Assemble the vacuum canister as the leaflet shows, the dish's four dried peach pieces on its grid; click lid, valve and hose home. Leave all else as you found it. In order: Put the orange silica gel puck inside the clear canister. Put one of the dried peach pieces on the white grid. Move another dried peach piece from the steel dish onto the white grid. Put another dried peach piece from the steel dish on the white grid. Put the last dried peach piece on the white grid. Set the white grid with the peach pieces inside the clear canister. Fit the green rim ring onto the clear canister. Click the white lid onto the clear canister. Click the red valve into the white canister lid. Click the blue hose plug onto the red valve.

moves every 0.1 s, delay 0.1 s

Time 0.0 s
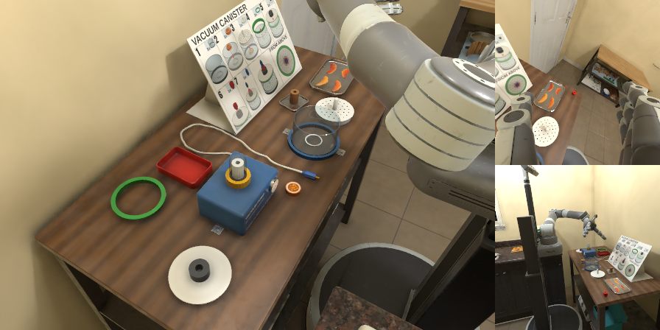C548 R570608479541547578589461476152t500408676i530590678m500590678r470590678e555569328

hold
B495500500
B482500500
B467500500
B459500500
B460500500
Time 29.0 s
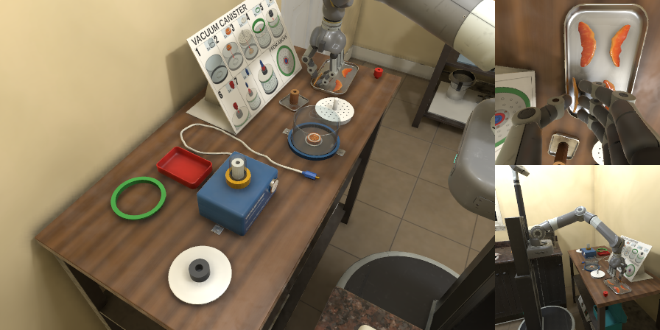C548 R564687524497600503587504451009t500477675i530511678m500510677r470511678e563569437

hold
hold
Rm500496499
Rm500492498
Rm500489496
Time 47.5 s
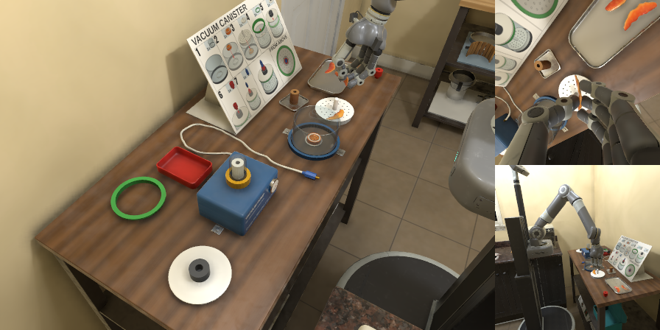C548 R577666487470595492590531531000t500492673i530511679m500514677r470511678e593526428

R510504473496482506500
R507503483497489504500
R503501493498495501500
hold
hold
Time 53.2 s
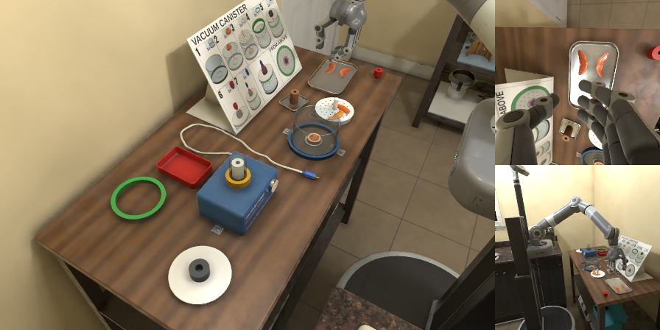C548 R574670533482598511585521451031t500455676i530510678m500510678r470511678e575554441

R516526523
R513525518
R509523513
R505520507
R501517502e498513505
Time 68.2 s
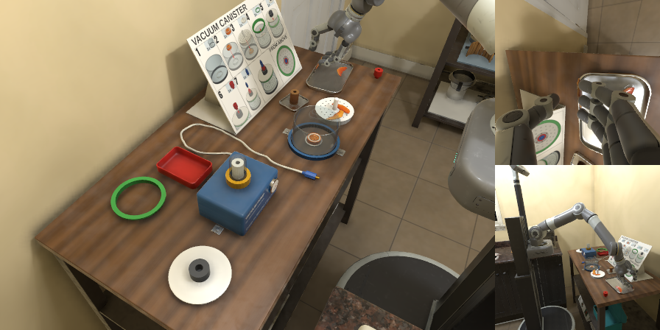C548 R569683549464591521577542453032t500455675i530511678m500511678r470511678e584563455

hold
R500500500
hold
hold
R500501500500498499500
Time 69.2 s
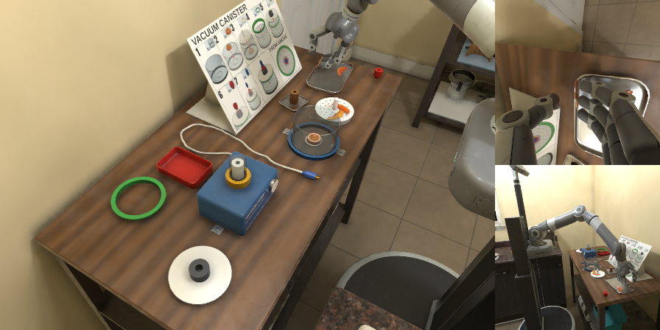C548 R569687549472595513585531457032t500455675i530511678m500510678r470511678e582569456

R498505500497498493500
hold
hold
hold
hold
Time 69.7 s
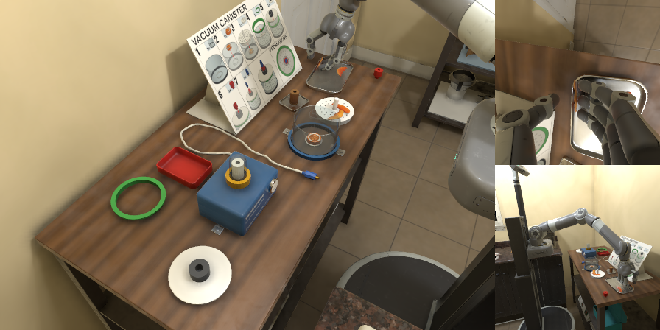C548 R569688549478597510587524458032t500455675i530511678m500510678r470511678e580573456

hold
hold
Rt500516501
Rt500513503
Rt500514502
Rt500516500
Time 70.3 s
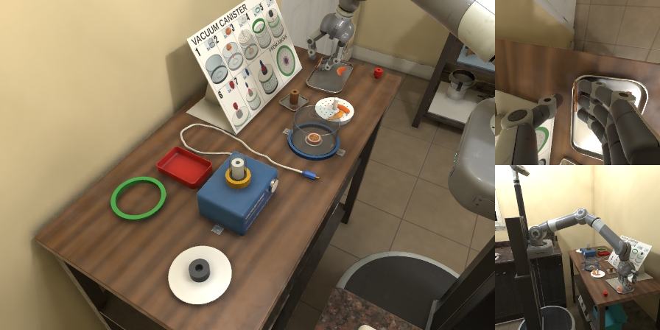C548 R569688549478597510587524458021t500466677i530511678m500510678r470511678e580573456

Rt500518498
Rt500518498
Rt500512498
Rt500509498
Rt500511496m500498500
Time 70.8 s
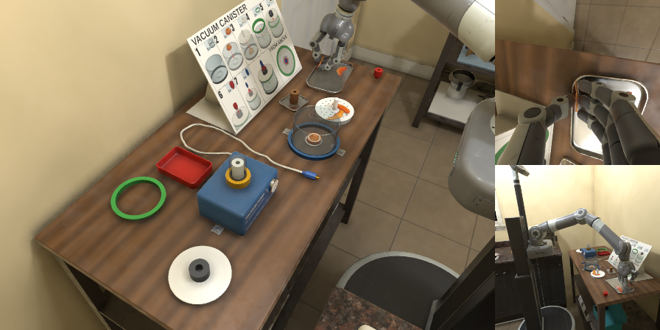C548 R569688549478597510587524458003t500485676i530511678m500512678r470511678e580573456

Rt500513495m500496500
Rt500515494m500493500
Rt500514493m500490498r500498499
R501500500499500499500t500513493i500498499m500486495r500497498
R502500499498500497500t500512493i500496499r500495497
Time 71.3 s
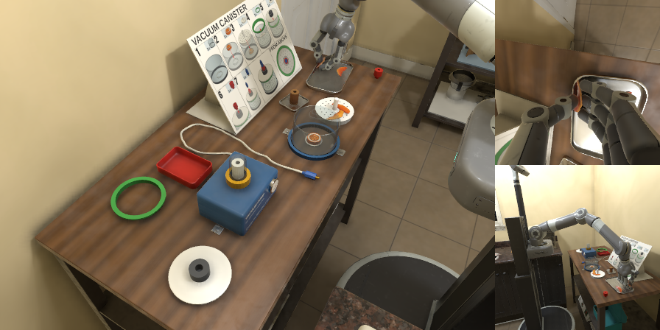C548 R569688549478597510587524458001t500490675i530512679m500514680r470512679e580573456

R504498499497500493500
R506497497495500489500
R507498496494500487500
R506500497496500491500
R503500499498500496500
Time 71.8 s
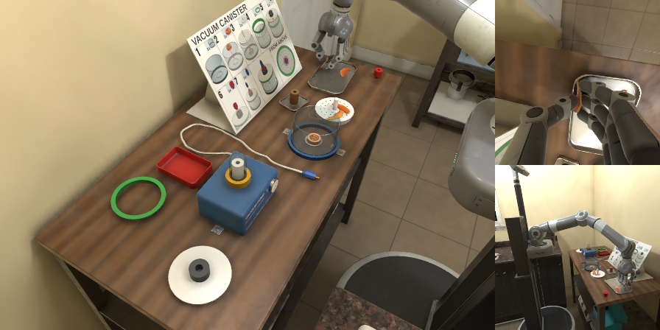C548 R572687548494600503590506457001t500489675i530511679m500513680r470511677e577579455

R502500499
R501500500
hold
hold
Rt500487501i500500499m500496498r500500501
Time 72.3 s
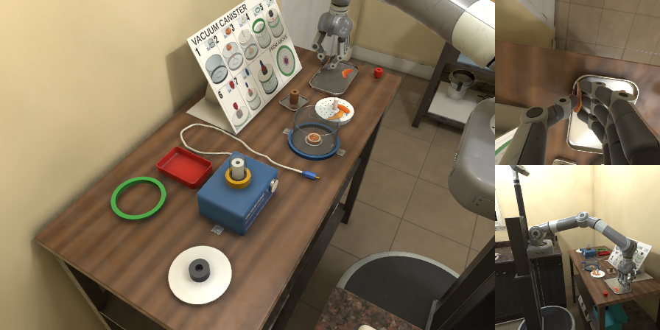C548 R573687547496600501590504457001t500489675i530511679m500513680r470511677e577579455

Rt500488500m500495497
Rt500489498i500500499m500494496r500500502
Rt500488498r500500501
Rt500495500m500501500r500500499
Rt500500502i500500501m500502502
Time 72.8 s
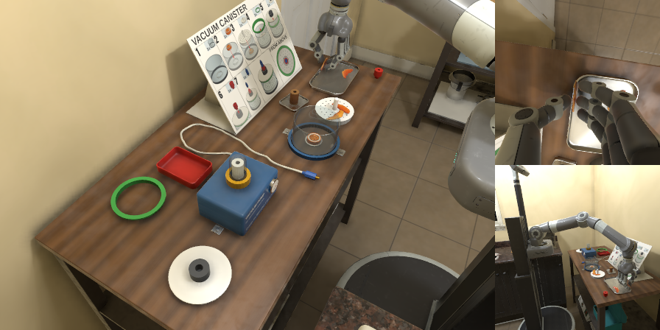C548 R573687547496600501590504457010t500474674i530510677m500508676r470511679e577579455

Rm500503502
hold
Rt500502501
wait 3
R500503500
R500505500
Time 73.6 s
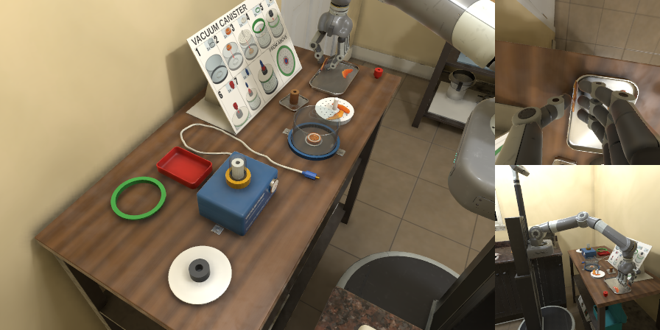C548 R573687547496600501590504457010t500477676i530510678m500510678r470511678e577580456

R500504500
hold
hold
Rt500508500m500496498
Rt500514498
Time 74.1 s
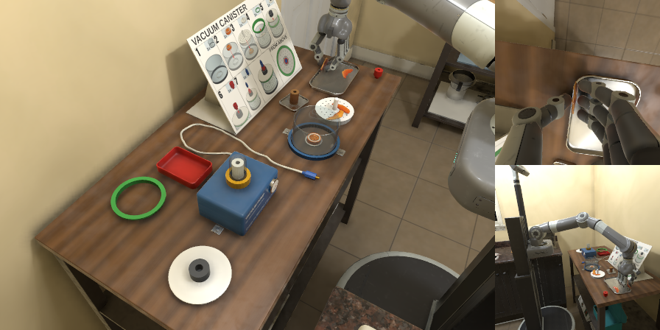C548 R573688547496600501590504457009t500477676i530510678m500510678r470511678e577580456

Rt500517497
Rt500518495m500496497
Rt500520493i500499499m500492495
Rt500522490i500498498m500488494
Rt500522488i500495497m500485493r500499500
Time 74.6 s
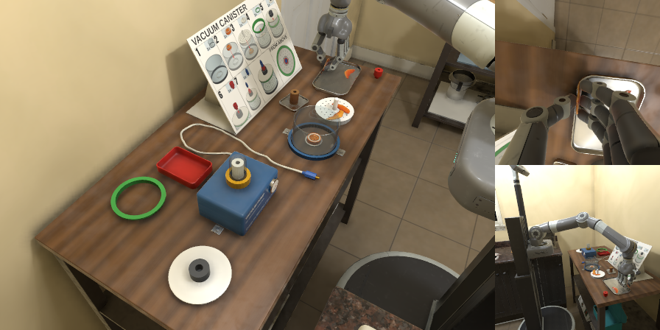C548 R573688547496600502590504457000t500489676i530513679m500513677r470512678e577580456

Rt500522488i500493497m500485494r500497501
Rt500521487i500490497r500495500
Rt500520487i500488497m500485494r500493499
Rt500500499i500497500m500490497r500498498
Ri500495499m500488496r500497497
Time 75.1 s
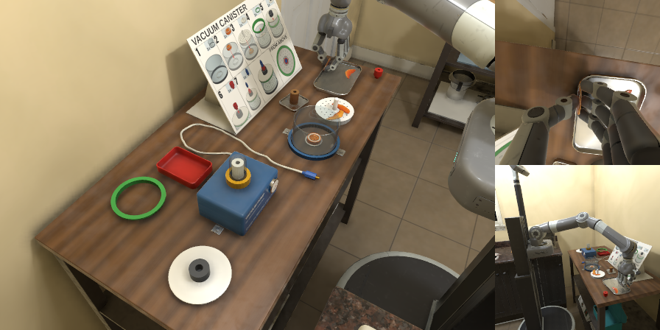C548 R573688547496600501590504457000t500491674i530512679m500514677r470512679e577580456

R500499500t500501498i500494498m500487495r500498497
R499490500500499500500t500504497i500494497m500486494r500497497
R499479498500497500500t500508497m500486494r500498499
R500476492500489501500t500512496m500486493r500498500
R501481484501480503500
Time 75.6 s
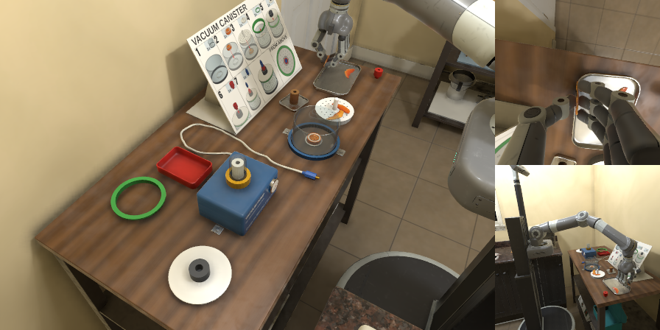C548 R573682547496600501592504461000t500487675i530508677m500510677r470510677e577574454

R502487477501472504500e502468489
R502491473500466505500
R501493471499464505500
R501493471499463505500
R502493472498463505500
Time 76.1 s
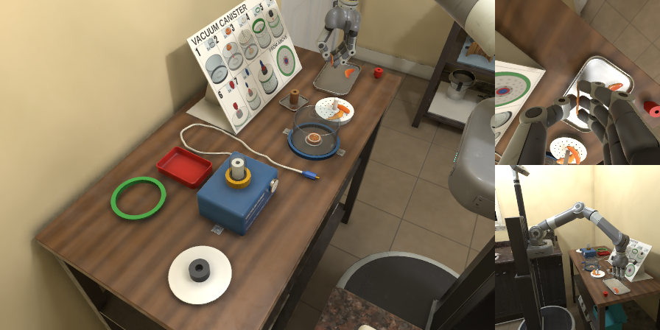C548 R573677533487599497597513519000t500488675i530509677m500510677r470511677e582556449

R501493472497463505500
R501493472496463504500
R500493472496463504500
R500494472495464503500
R501494472495464503500
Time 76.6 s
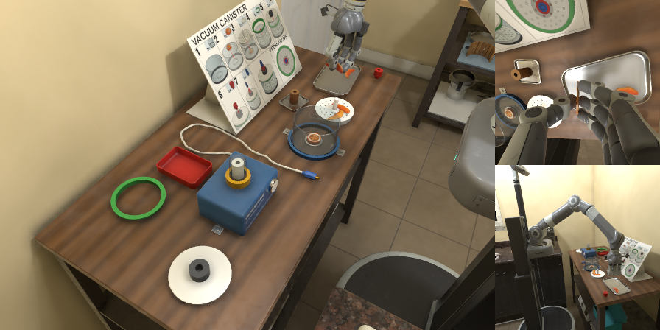C548 R574673517486597483560523577000t500488675i530509677m500510677r470511677e590547449

R500493472494463502500
R500493472494464501500
R499494474494466500500
R499495476494468500500
R500496479495473499500
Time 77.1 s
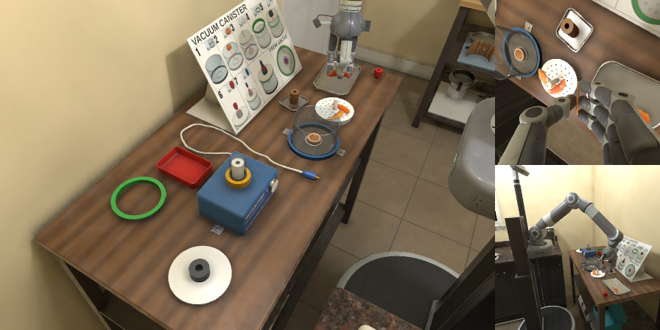C548 R574669501500595468498532595000t500488675i530509677m500510677r470511677e591543447

R500496482496477499500
R499496485497481499500
R499497488498485499500
R500499493498491499500
hold
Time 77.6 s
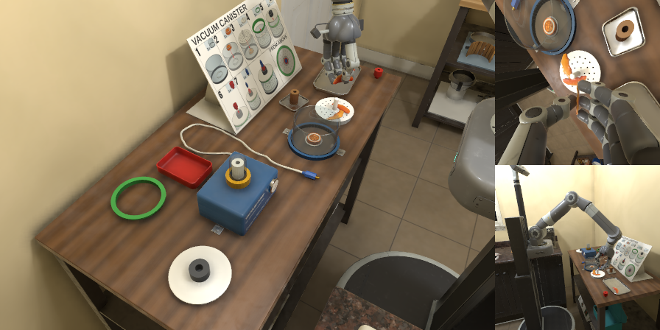C548 R574667492513593465464537586000t500488675i530509677m500510677r470511677e589541443

hold
R496504500500496500500
R491509499500491500500
R487512499500488500500
R487513500500487500500
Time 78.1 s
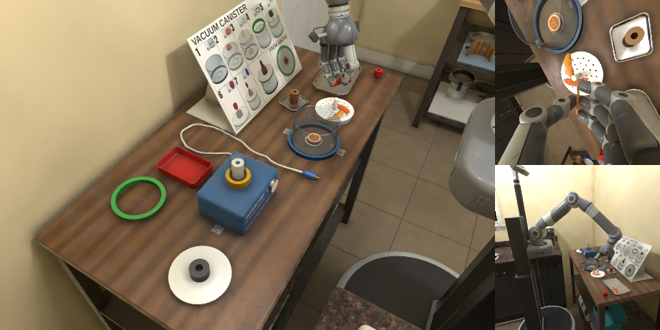C548 R572670492517593466456538581000t500488675i530509677m500510677r470511677e587544444

R491517500501489500500
R494521500501492500500
R496521500
R498518500
R500514499
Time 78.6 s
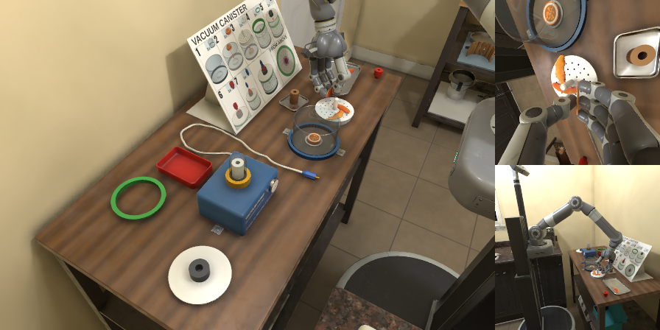C548 R568680493522593470444538574000t500488675i530509677m500510677r470511677e582551446

R501510500
hold
R500501500
hold
hold
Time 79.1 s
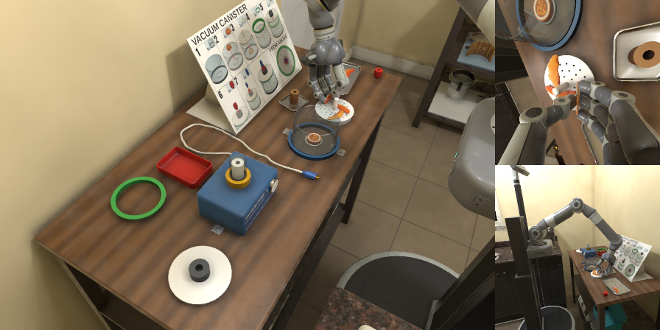C548 R568684492522593470445537574000t500488675i530509677m500510677r470511677e582553447

Rt500486500i500504502m500500502r500500501
Rt500489499i500505503m500498502r500500502
Rt500491497i500506503m500497502
Rt500486499i500501500m500499501r500499500
Rt500481501i500498498m500501499r500500499
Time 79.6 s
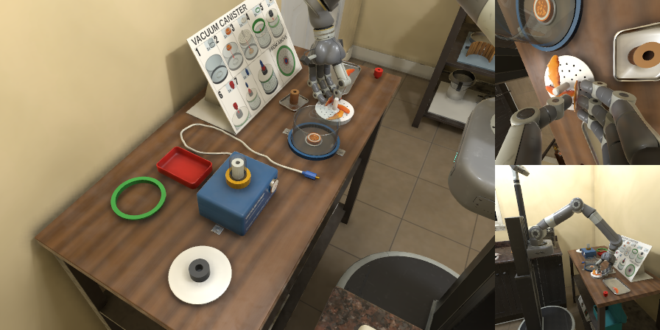C548 R568684492522593470445537574009t500476673i530514680m500509679r470511679e582553447

Rt500479502m500502499r500500499
Rt500486502i500498499
hold
hold
hold
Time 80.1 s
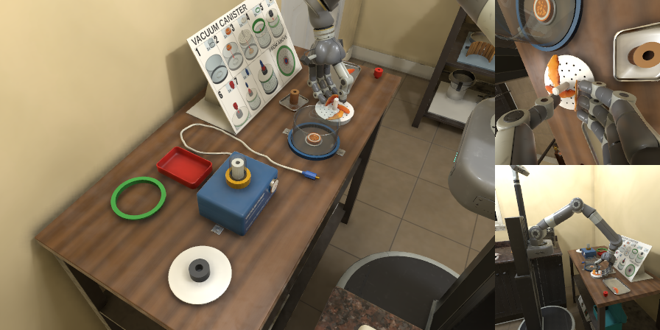C548 R568684492522593470445537574031t500456676i530510678m500510678r470511678e582553447

R496500505
R492499511501500501500t500499500
R489497514504500503500
R489494515506500505500
R490483513506500505500
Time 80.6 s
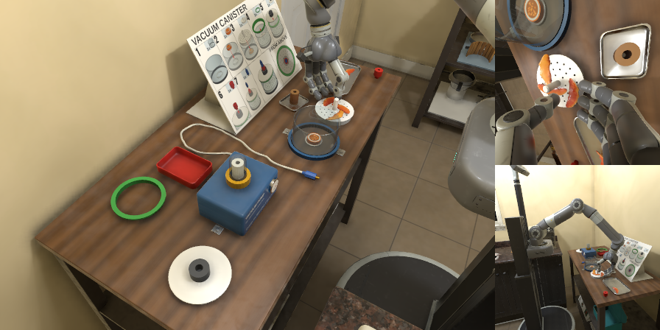C548 R563682498518595474443532576031t500456676i530510678m500510678r470511678e582553447

R494473513505500504500
R504470521503496502500
R516474531502493501500
R525484542501490501500
R530493549501488501500
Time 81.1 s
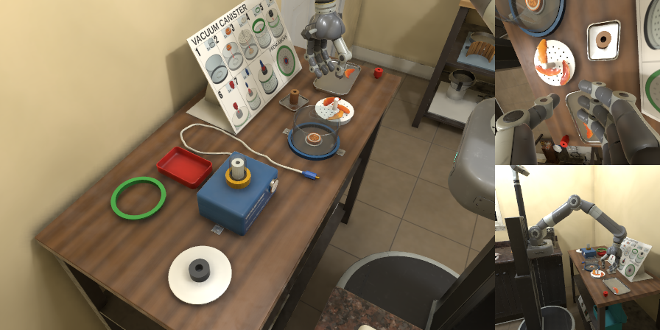C548 R568669513516597482434524571031t500456676i530510678m500510678r470511678e589548449

R532497551501487501500
R532498551501487501500
R531498548501488501500
R529498545501489501500
R525498539501490501500
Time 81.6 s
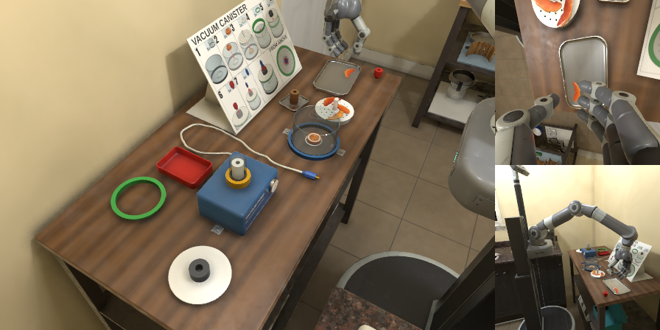C548 R585668540518597486419522554031t500456676i530510678m500510678r470511678e599561463

R521498533502491501500
R517498527502493500500
R513498521501495500500
R507500512
hold
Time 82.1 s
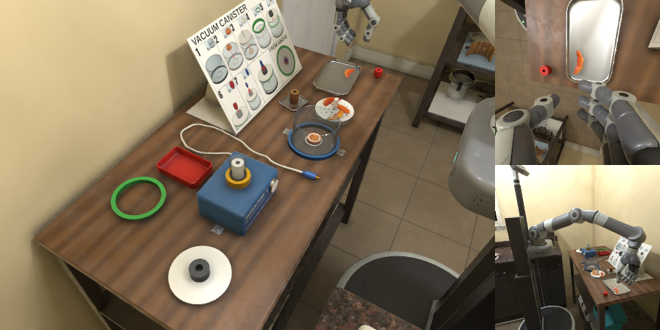C548 R594667554518598489413521545031t500456676i530510678m500510678r470511678e604571469

R499499500501499500500
R499499499
hold
R499502498
R495508490
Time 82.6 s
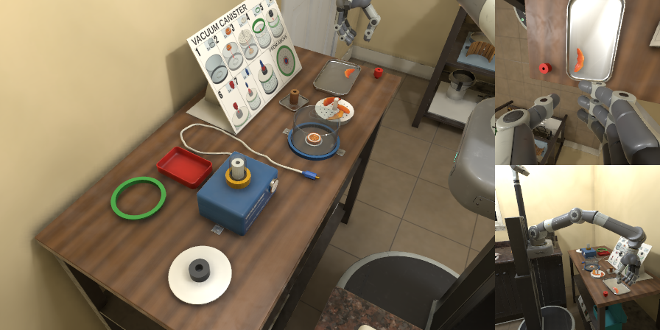C548 R594667553518598490413521544031t500456676i530510678m500510678r470511678e604570469

R490516481
R487522474
R487525472
R488524476500501500500
R492522483e489501495
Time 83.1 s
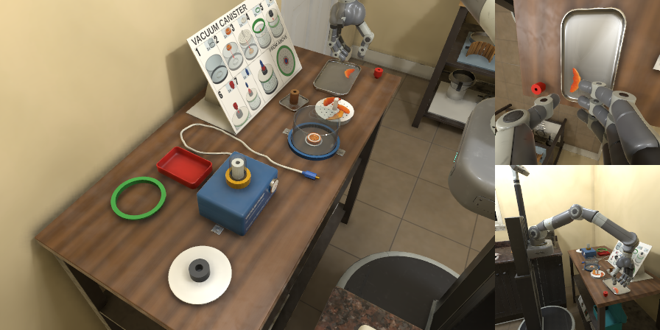C548 R587679541518598490413521545031t500456676i530510678m500510678r470511678e599564464

R495520491
R499519497
R500514500
R500511500
hold
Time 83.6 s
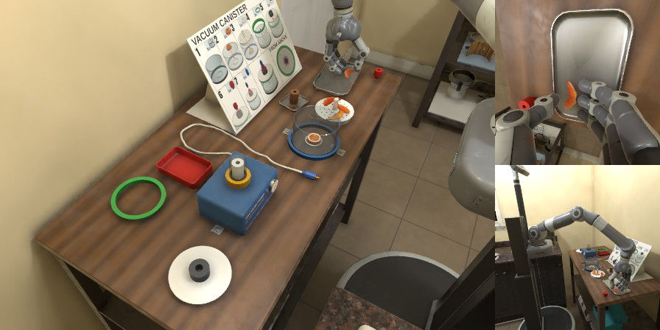C548 R586688539518598490413521545031t500456676i530510678m500510678r470511678e597568465

R500501499
hold
hold
R504500498
R508500496
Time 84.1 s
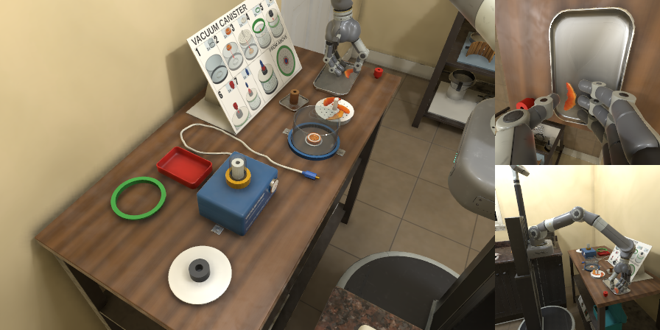C548 R587688538518598490413521545031t500456676i530510678m500510678r470510678e597567465

R510499495
R510500495
R509500495
R509499496
R509497496499500499500
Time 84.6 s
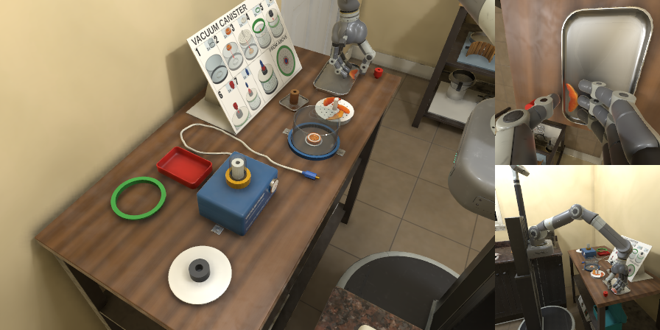C548 R592688535518598490413520545031t500456676i530510678m500510678r470510678e599563464

R507496496499500498500
R506495497499500497500
R505494497498500496500
R505494498497500495500
R504495498497500494500
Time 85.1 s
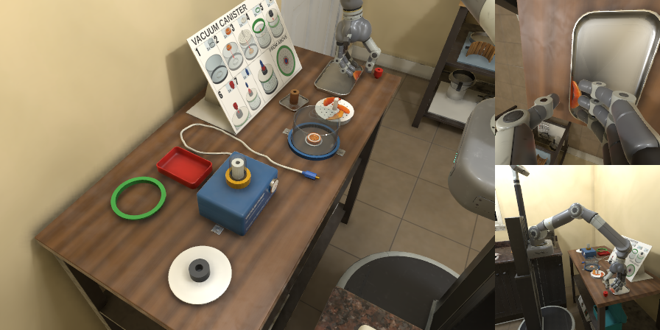C548 R595685534524596487414527544032t500456676i530510678m500511678r470510678e598563463

R503496498496500493500
R502496498496500492500
R502497499496500492500
R501499499497500493500
R500500500498500496500
